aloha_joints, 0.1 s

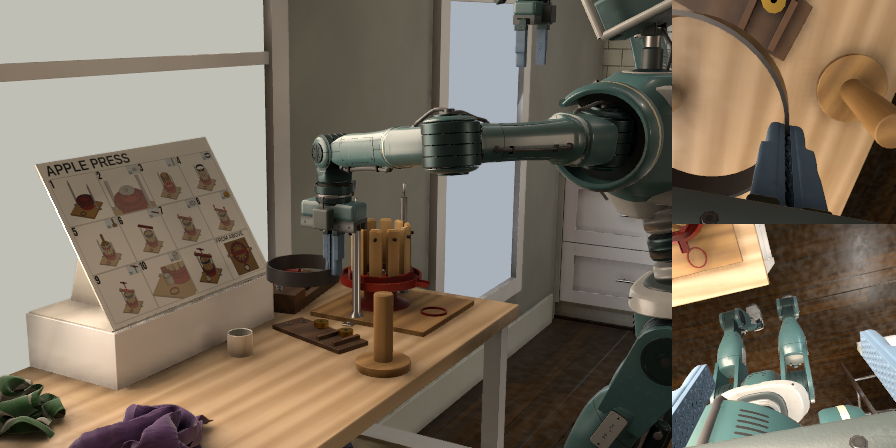R joints 155 38 -110 102 -37 104 -119, 314 -161 523, 0 0 -100, 0 -100 0, 110. L joints 96 66 -104 93 -88 82 -64, 469 387 175, 0 0 -100, -100 2 0, 2. Torso joints 420. Base. Camera -363 1744 601, 51 -83 -21, -85 -52 0
[1.675, 1.149, -1.810, 1.627, -1.537, 1.424, -1.116, 0.02, 2.713, 0.667, -1.919, 1.773, -0.643, 1.810, -2.083, 1.00, 0.420, 0.000, 0.000, 0.000]

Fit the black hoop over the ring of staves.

[1.729, 1.092, -1.764, 1.686, -1.503, 1.506, -1.004, 0.00, 2.714, 0.669, -1.919, 1.773, -0.643, 1.809, -2.083, 1.00, 0.420, 0.000, 0.000, 0.000]
